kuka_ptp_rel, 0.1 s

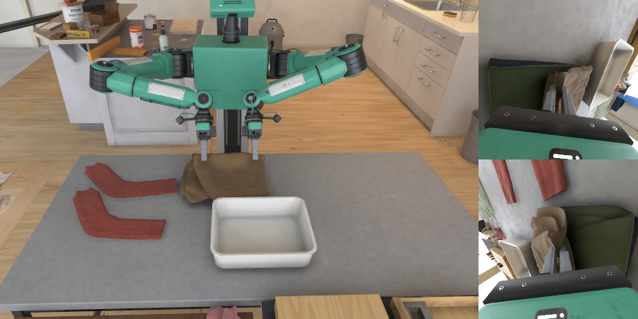R joints 102 32 -104 123 -124 77 3, 568 -75 88, 60 5 -80, -80 -6 -60, 7. L joints 114 31 -118 126 60 -73 17, 553 110 88, 60 5 -80, 80 6 60, 11. Torso joints 507. Base. Camera 1677 80 815, -83 -2 -55, -3 100 1

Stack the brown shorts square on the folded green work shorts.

R: PTP_REL {A1 -0.57, A2 0.01, A3 -0.53, A4 1.38, A5 -1.74, A6 0.65, A7 1.60}
R: GRIP(4.2)
L: PTP_REL {A1 -0.17, A2 -0.54, A3 -0.89, A4 1.27, A5 -1.66, A6 -0.45, A7 2.26}
L: GRIP(7.0)
